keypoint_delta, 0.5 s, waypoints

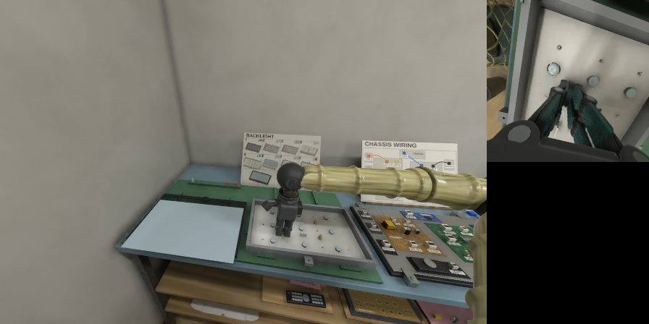R 146 497 416, 0 100 0, 14 0 99, 11. Base. Head -8 27. Camera 544, 0 46 89, 100 0 0

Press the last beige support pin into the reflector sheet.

R500499499498499490501499512 B500500500
